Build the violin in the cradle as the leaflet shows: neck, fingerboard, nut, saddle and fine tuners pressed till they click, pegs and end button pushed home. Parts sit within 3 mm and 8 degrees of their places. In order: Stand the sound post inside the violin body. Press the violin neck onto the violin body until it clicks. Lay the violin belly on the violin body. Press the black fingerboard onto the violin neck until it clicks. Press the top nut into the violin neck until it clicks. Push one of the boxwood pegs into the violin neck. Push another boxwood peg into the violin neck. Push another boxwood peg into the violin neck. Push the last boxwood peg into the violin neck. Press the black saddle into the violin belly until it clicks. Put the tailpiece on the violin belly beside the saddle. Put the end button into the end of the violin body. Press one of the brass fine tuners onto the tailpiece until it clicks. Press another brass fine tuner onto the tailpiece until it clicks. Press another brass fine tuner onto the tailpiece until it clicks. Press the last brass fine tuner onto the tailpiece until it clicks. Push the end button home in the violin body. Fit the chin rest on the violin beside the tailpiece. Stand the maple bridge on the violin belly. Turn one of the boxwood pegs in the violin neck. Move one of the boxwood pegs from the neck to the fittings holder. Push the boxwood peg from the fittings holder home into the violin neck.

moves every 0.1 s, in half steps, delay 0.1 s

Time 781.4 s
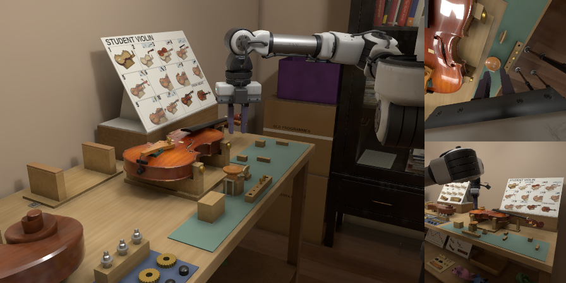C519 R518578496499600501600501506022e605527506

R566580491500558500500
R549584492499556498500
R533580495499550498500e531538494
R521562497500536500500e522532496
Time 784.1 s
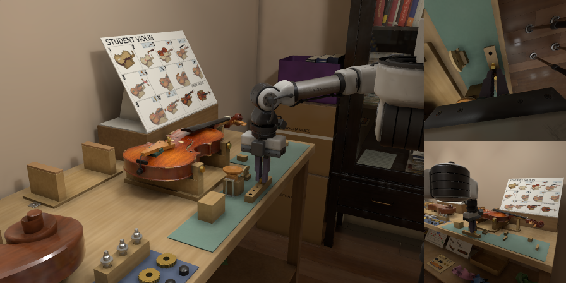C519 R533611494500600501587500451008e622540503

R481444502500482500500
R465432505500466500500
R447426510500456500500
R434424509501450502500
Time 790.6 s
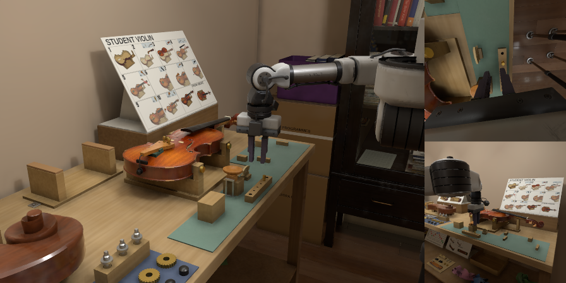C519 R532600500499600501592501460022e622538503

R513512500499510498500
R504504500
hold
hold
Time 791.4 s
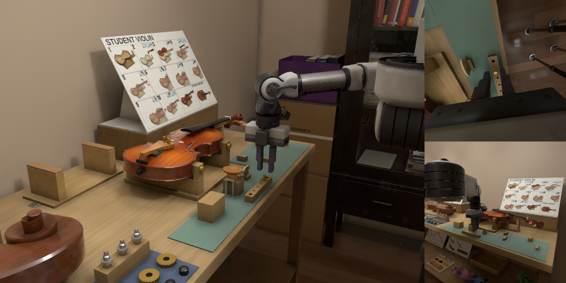C519 R536607500500600500587500451022e626540501

R500518500
hold
hold
R500500500500500500478
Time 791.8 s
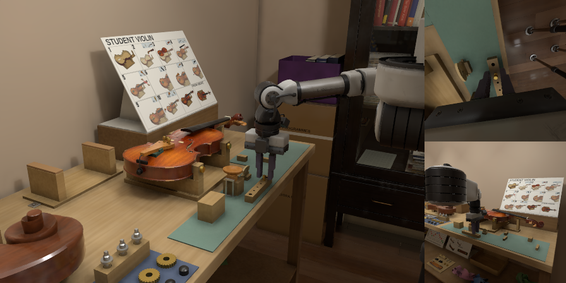C519 R536611500500600500587500451022e626542502

hold
hold
hold
hold
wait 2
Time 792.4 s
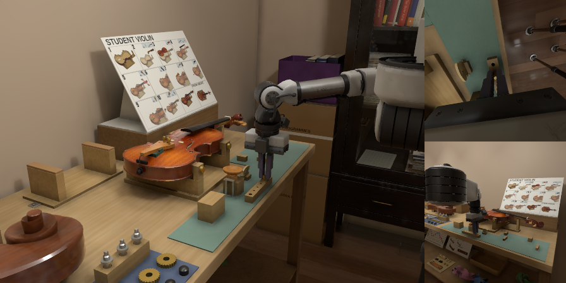C519 R536611500500600500587500451008e626542502

hold
R498482501
R494464501500498500500
R474446501500482500500
R453436503500466500500
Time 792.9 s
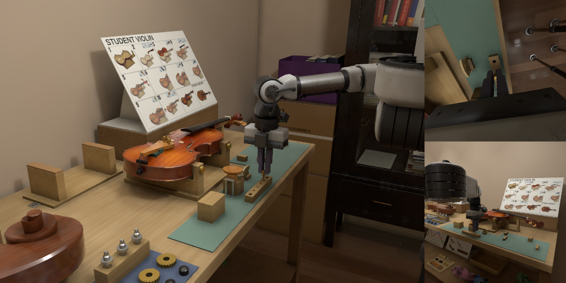C519 R535606500500600500588500453008e625540502

R434430505501454502500
R425430505501450502500
R418432504500448500500
R416436504500448500500
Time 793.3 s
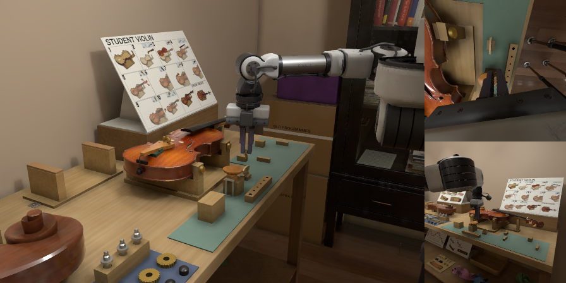C519 R520591500499600500599501486008e613534505

R414438505501448502500
R413440503501448502500
R409444503501448502500
R407450504501448502500
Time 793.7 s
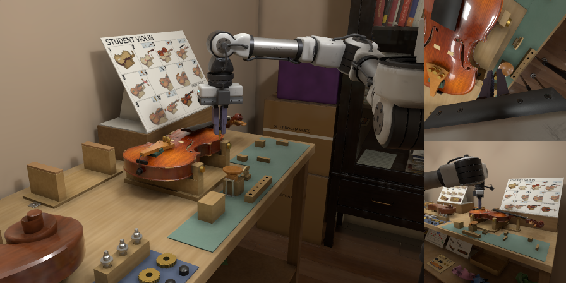C519 R501577501499600500597501525008e594529508

R402458504499448503500
R401466505499448503500
R398482504501448502500
R398502504501448502500
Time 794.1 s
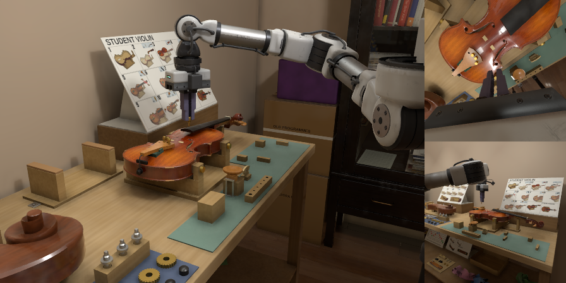C519 R480568501498600498580503560008e573527506

R413530503501452502500
R435552504501456502500
R461550503501468502500
R481538502501480502500
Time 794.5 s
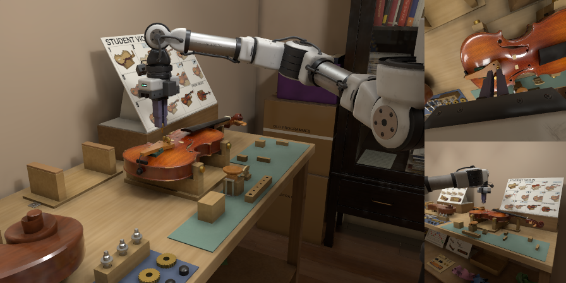C519 R463575501499600497554503584008e554531502

R494520501
hold
R500500500500500500500
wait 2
R500508500
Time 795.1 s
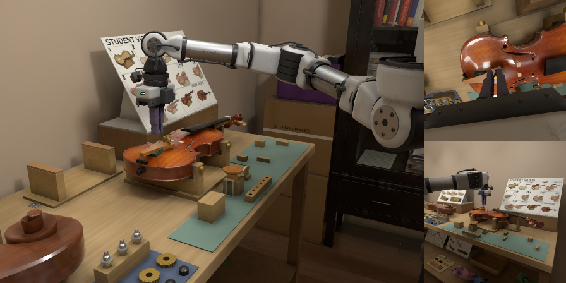C519 R462579501498600497549503587008e552533501

R500514500502500499500
R500514500
R500510500
hold
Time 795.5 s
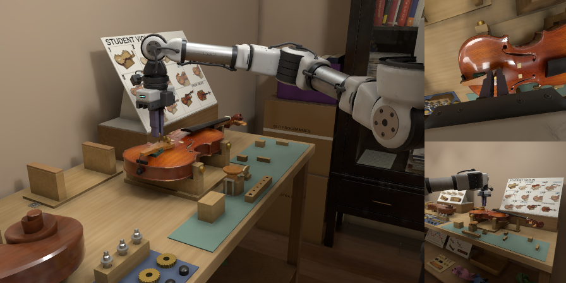C519 R461581501498600498549503587008e552534501

hold
hold
R502510499
R502518499
R500520500
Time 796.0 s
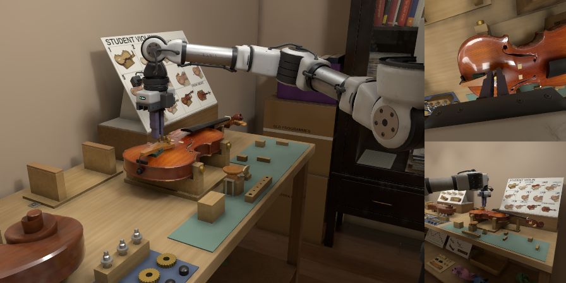C519 R462582501498600498549503587008e552535502

R500518500
hold
hold
R499506498501500497500
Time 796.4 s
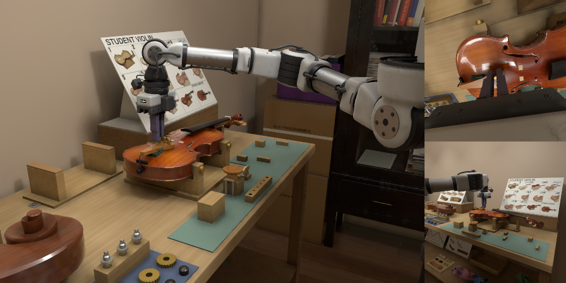C519 R462584502498600498549503587008e553536502

R499498498503500496500
R499496498
hold
hold
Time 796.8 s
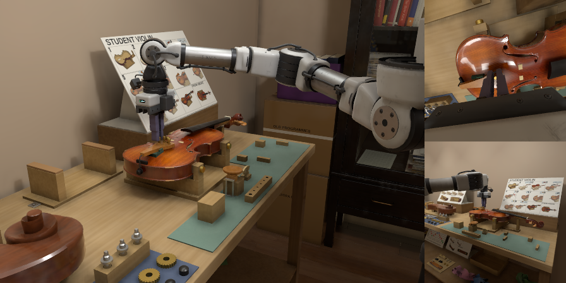C519 R462583501500600499549501587008e552535501

hold
hold
R500502500500500500510
R500502500500500500508
hold
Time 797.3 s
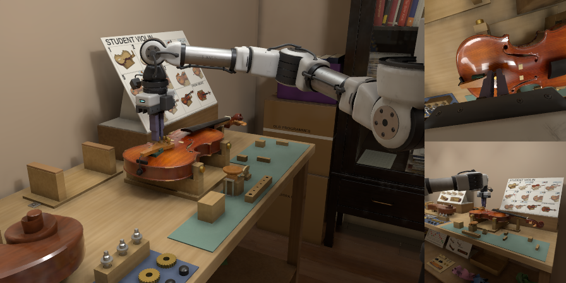C519 R462583501499600499549501587008e552535501

hold
hold
hold
R500496500
R499482498
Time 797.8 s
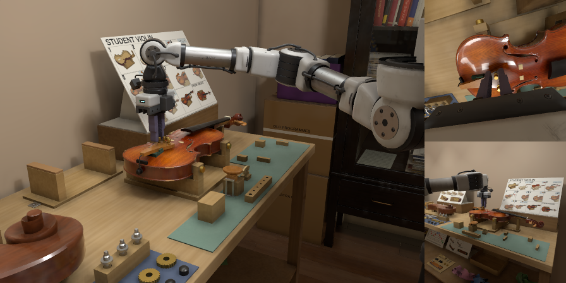C519 R462583501499600499549501587016e552535501

R497468493500504500512
R491466480500522500500
R484472466500542500500
R481478456502554499500
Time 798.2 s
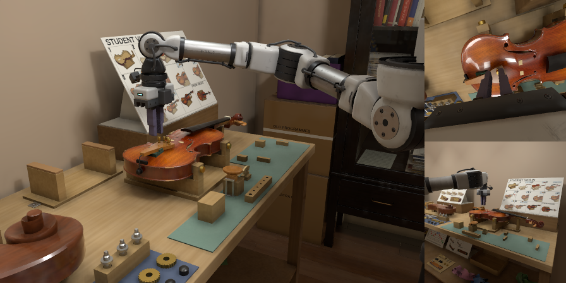C519 R461578499499600499555501583016e551532500

R479484450502558499500
R477490447500560500500
R477496447500560500500
R480502448500560500500
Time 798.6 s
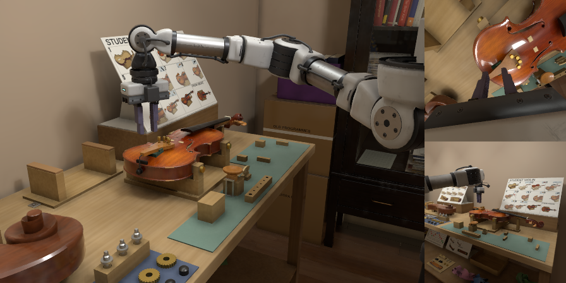C519 R456574489499600500585501553028e546529497

R479506446500560500500
R481516449500560500500
R480528454500558500500
R488542466500560500500
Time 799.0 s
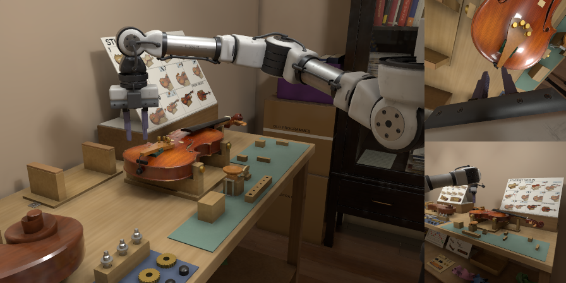C519 R452576477500600501599500511028e540528494

R493548477498560501500
R499550489498554501500
R501546497500548500500
R504536503500536500500
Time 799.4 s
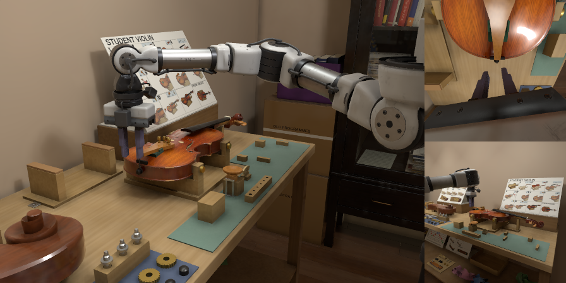C519 R450586472500600500595500469028e538531493

R504522503500522500500
R504510503500510500500
hold
hold
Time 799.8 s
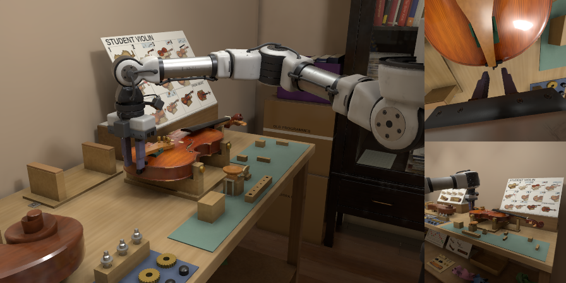C519 R451591472500600500587500451028e539533494

hold
R503512501
R504524503
R503526501
